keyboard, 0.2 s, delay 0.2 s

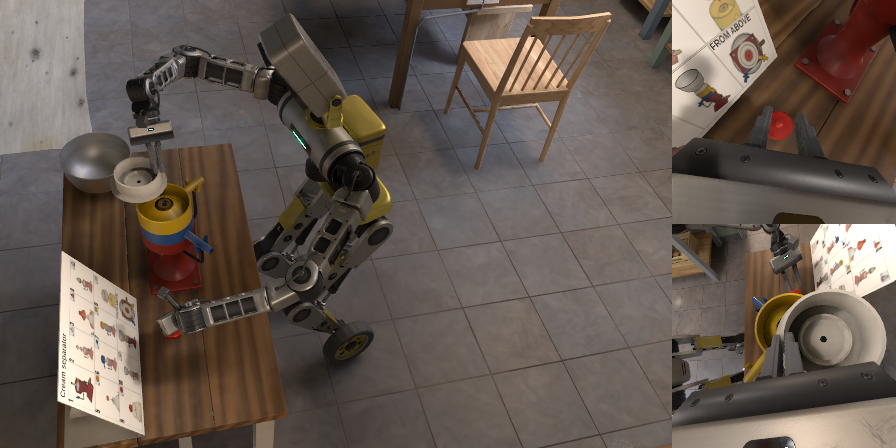R -357 1264 1243, 23 79 -56, -93 1 -36, 5. L -309 1555 971, -42 76 50, 77 0 64, 32. Base. Camera 1643, 7 76 65, 100 -9 0

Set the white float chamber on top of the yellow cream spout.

R> d21 f11 s6 q2 x5
